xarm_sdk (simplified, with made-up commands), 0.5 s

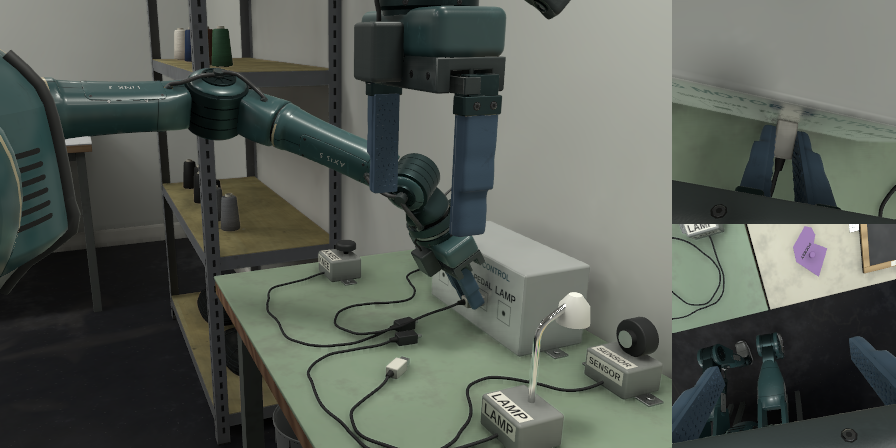R 395 -271 324, 0 0 -100, 0 -100 0, 110. L 686 98 59, 49 0 -87, 1 -100 0, 16. Base. Camera 185 -654 430, 34 90 -28, 93 -36 0
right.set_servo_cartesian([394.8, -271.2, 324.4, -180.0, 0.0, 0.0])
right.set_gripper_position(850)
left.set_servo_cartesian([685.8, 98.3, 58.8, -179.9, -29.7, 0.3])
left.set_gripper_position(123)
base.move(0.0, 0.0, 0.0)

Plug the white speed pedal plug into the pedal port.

right.set_servo_cartesian([394.9, -271.2, 324.3, -180.0, 0.0, 0.0])
left.set_servo_cartesian([684.9, 98.5, 58.8, -179.8, -29.6, 0.3])
left.set_gripper_position(262)
base.move(0.1, 0.0, 0.0)
